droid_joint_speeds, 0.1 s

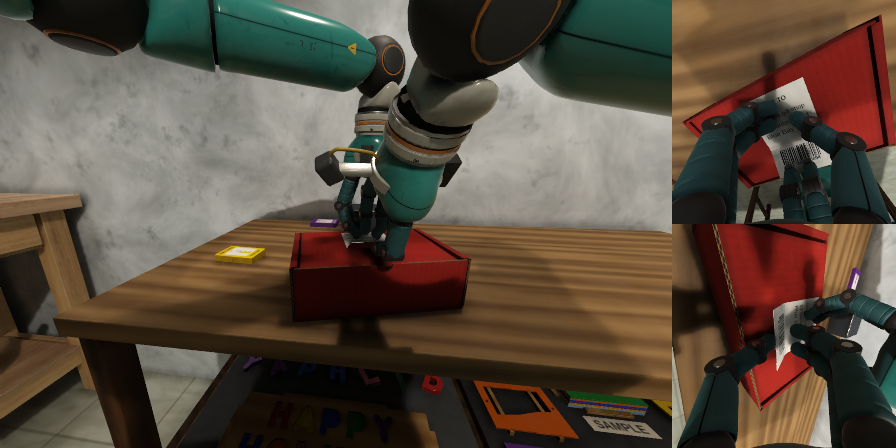R joints 91 46 -67 129 38 -95 87, 492 -32 103, 66 12 -74, 73 13 67, 15, tips 0 -17 146, 12 15 147, -12 15 146. L joints 113 27 -78 67 -89 88 -46, 565 -26 90, 3 2 -100, -33 -94 -3, 13, tips 0 15 143, 12 -15 145, -12 -16 145. Torso joints 415. Base. Head 3 14. Camera 193 5 195, 97 6 -25, 6 -100 0

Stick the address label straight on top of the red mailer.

[-0.03, 0.03, -0.01, 0.04, -0.02, 0.01, 0.01, 0.90, 0.000, 0.018, -0.003, 0.000, 0.000, 0.000, 0.000, 0.000, 0.000, 0.00, 0.00, 0.00, 0.00, 0.00, 0.00, 0.00, 0.83, 0.000, 0.000, 0.000, 0.000, 0.000, 0.000, 0.000, 0.000, 0.000, 0.000, 0.000, 0.000, 0.00, 0.00, 0.00]
